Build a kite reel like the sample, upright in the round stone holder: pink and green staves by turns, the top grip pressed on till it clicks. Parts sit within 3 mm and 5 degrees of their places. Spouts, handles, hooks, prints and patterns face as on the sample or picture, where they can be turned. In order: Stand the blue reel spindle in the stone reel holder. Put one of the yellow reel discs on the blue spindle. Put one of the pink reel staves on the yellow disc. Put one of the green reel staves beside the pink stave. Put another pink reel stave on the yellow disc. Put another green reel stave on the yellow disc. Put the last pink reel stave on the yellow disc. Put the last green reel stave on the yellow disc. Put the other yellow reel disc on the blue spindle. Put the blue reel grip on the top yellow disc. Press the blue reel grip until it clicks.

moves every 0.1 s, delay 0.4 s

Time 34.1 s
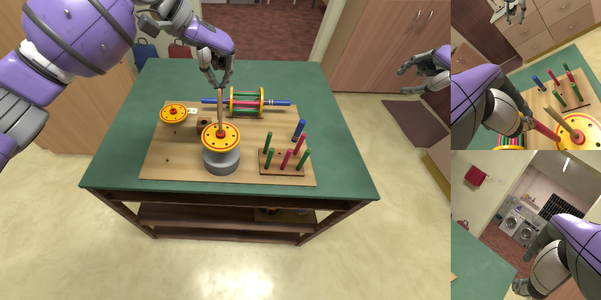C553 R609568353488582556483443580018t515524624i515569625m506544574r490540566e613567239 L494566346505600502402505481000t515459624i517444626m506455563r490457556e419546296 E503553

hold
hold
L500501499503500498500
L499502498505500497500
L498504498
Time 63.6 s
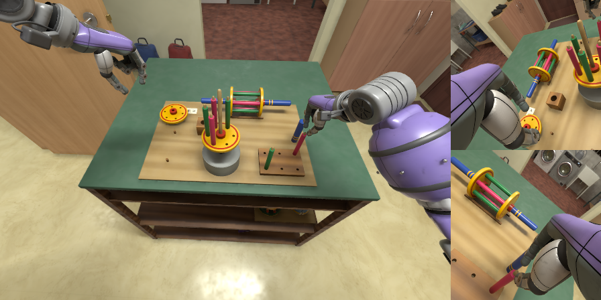C553 R558599343500600504491496599004t515533624i516561625m506544574r490541566e597579256 L446566347503600503430505429017t515476625i515430625m507456574r490460566e385520267 E503553

R500505500
R499509500
R499509500
R500507500t500501500i500498500
R500505500500499500500t500503500i500496500
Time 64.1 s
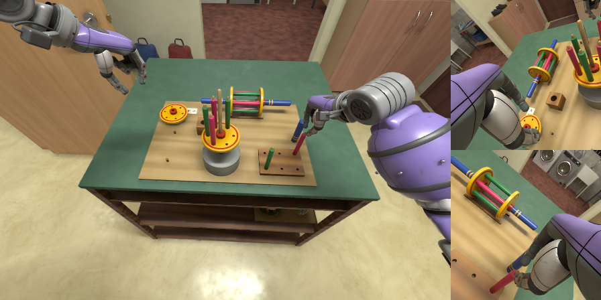C553 R558600343500600504491496600004t515533624i516561625m506544574r490541566e597579256 L446566347503600503430505429017t515476625i515430625m507456574r490460566e385520267 E503553

Ri500496500
R500501500t500503500i501495500
Rt500503500i501495500
Ri501495500
Ri500497499
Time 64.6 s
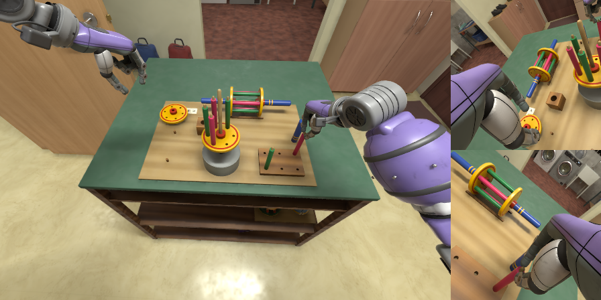C553 R558603343500600504491496599002t515535624i516559625m506544574r490541566e596580255 L446566347503600503430505429017t515476625i515430625m507456574r490460566e385520267 E503553

Rt501507498i501492497m500500498r500500498
Rt501509497i501492496m501500497r500500497
R500499500t501512496i502489496
R500492500t501512496i502489496m500500497r500500497
R498482500500501500500t501513496i502487496m500500497r500500497
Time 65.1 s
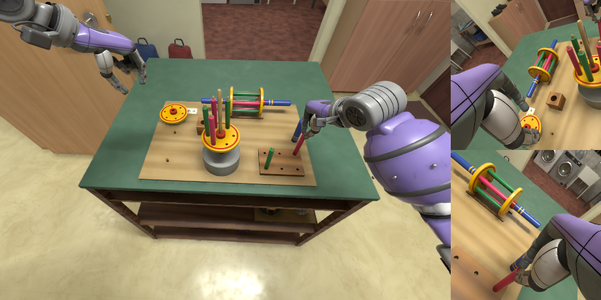C553 R558603343500600504491496599000t515536624i516555626m506544574r490541566e596580255 L446566347503600503430505429017t515476625i515430625m507456574r490460566e385520268 E503553

R489473499500503500500t501514496i502486495m500500497
R479467498500505500500t501514495m500500497r500501497
R468468497500506500500
R460471497500506500500m500500497r500501497
R456471496500507500500
